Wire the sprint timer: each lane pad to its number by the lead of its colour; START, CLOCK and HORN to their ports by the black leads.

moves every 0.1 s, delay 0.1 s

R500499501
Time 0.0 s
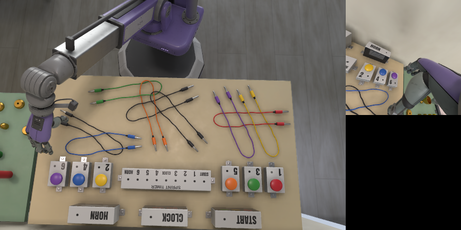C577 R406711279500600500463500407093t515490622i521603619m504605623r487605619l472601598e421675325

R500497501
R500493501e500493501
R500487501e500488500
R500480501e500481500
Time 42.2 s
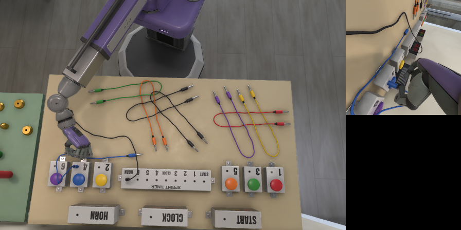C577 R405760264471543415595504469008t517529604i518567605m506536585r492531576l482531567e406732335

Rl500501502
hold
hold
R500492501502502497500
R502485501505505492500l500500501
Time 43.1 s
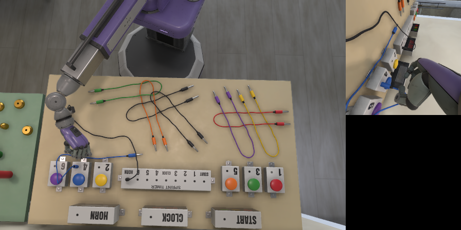C577 R408754264470556423592494460007t517529604i518567605m506536586r491531578l482532570e409723333

R527480503514513482500
R531483503515513481500
R534488503515513480500
R538491504515513480500
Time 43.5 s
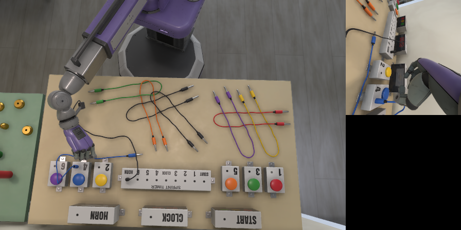C577 R418746265475577441580483443007t517529604i518567605m506536586r491531578l482532570e417712331

R541495504515514479500
R542497505516514478500
R541499504517514478500
R540501504517514478500
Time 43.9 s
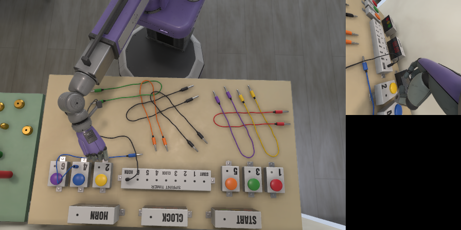C577 R434745268490593463562477425007t517529604i518567605m506536586r491531578l482532570e428706328

R537508504517514478500
R532516504517515478500
R526527503517515478500
R519536502516514479500
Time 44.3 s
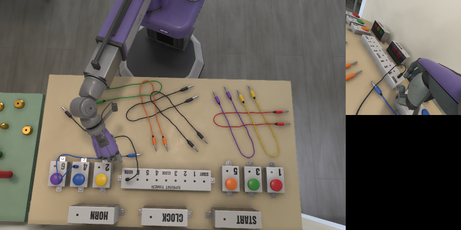C577 R450749270514598486539482410007t517529604i518567605m506536586r491531578l482532570e436707324

R512542501514513480500
R506543500513511482500
R501538500510509486500
R499531500507506491500
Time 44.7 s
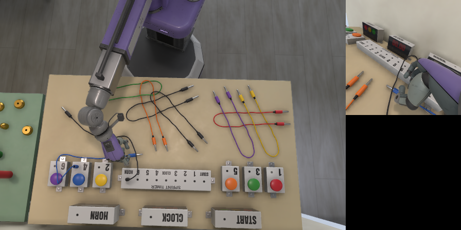C577 R457764271539592502518494402007t517529604i518567605m506536586r491531578l482532570e436721321

R498524501504503496500
R499518501
R499509501
R499503501
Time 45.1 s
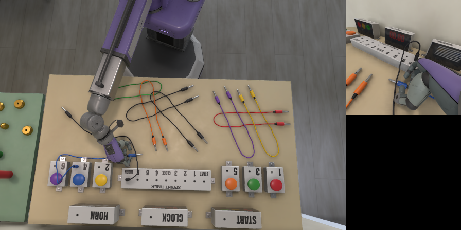C577 R457775271547588506512500401007t517529604i518567605m506536586r491531578l482532570e434730319

hold
hold
R500499501
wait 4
R499502501
R499505501500500499500
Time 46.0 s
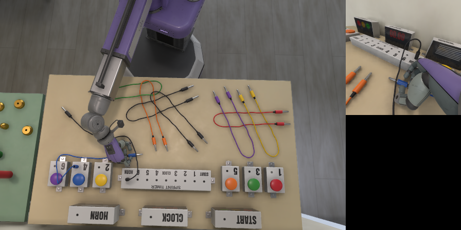C577 R457776271546588506512500401007t517529604i518567605m506536586r491531578l482532570e434731319

R500507501
R500508501
R500507501
R499506501
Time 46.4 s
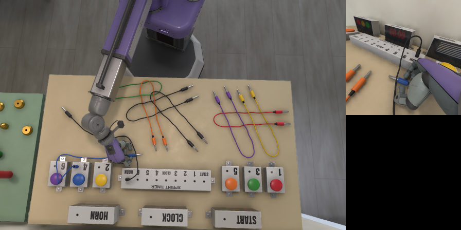C577 R457779271547588506512500401007t517529604i518567605m506536586r491531578l482532570e434733319

hold
hold
hold
R500501500t500502500i500499500
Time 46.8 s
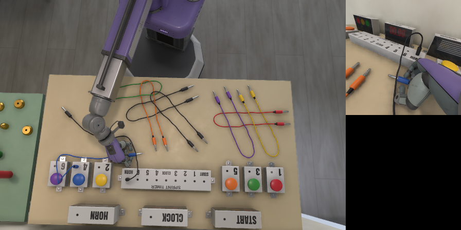C577 R457781271547588506513500401007t517529604i518567605m506536586r491531578l482532570e434735319

R500502499t500505500i500495500
hold
R500501499i500495500
Ri501495499
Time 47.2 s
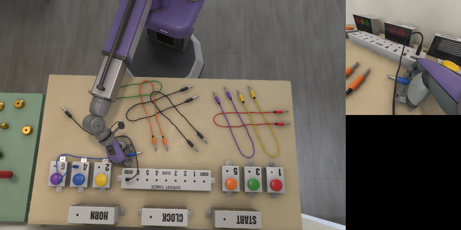C577 R457781270547588506512500401002t518533604i518563605m506536586r491531578l482532570e434735318

R500500499t500501500i501495499
Rt500503498i501494497r500500499
Rt501516491i503484489m500499497r500499496l501500497
Rt503527482i506476479m500498496l502499496
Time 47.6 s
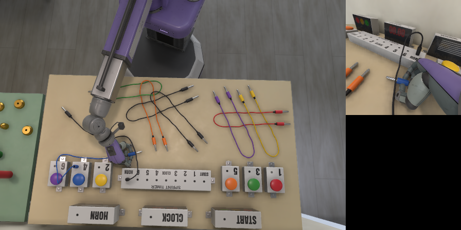C577 R457781270547588506512500401000t518533604i519559604m506536586r491531578l482532570e434736318

Rt503524484i505479483m500498496r500499496
Rm500498496r500499496l502499496
Rt503527480i505479482m500498496r500499496l501499496
R500499501t504529477i506477479m500499496r500499496l501499496
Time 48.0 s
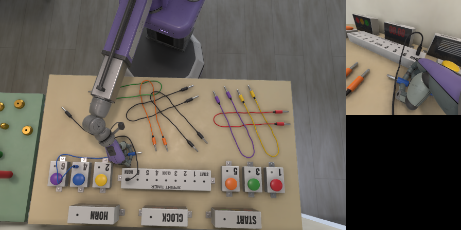C577 R457781270547588506512500401000t518535604i519556602m506534582r492530574l483531566e434736318

R500497501m500499496r500499496l501499496
R499494501i506477478m500499496r500499496l501500497
R496490503t503525480i505479482m500499496r500499496l501500497
R491487505t502521484i504482486m501499496r500499496l500500497
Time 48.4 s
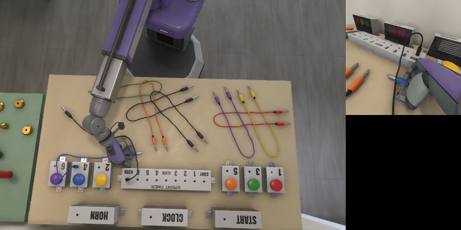C577 R457781270547588506512500401000t518536605i519557603m506532577r492529570l484530560e434735318

R486486507t501517487i503485490m501499496r500500496l500500497
R484483507t501514490i503488492m500499496r500500496
R484480507m500500497r500500496l500501499
R488483505
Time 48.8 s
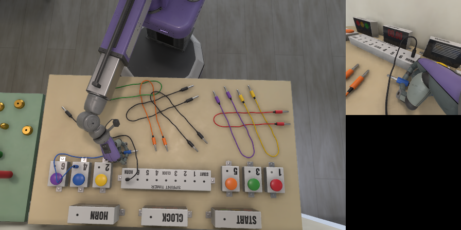C577 R452775272547588506512500401000t518535606i519558603m507531572r492528565l483530556e430730320

R494491503
hold
R500499501
hold
